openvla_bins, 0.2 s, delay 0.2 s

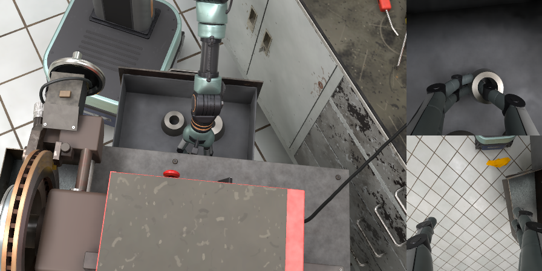R -705 -79 1258, -7 37 93, 95 31 -6, 126, tips 0 -75 146, 12 74 147, -12 74 147. L -31 77 1746, -17 70 70, -96 -27 4, 5, tips 0 11 145, 12 -9 147, -12 -14 147. Camera 1675, 7 -37 -93

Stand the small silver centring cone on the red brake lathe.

128 128 128 128 128 128 255 128 128 128 128 128 128 128 128 128 132 112 109 128 128 128 0 128 128 128 128 128 128 128 128 128
